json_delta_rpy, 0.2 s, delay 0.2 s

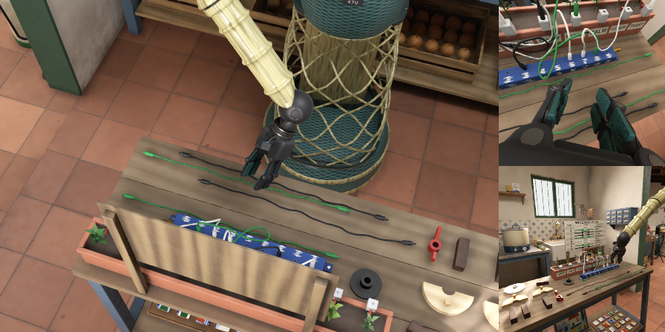R 766 -187 945, 46 -34 -82, -66 -75 -5, 44. Base. Camera 1556 -58 2308, -51 -10 -85, -18 98 0

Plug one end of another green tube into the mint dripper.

{"arm": {"position": {"x": 8.9, "y": 36.7, "z": 1.6}, "rotation": {"roll": 2.7, "pitch": 3.6, "yaw": -6.9}}}
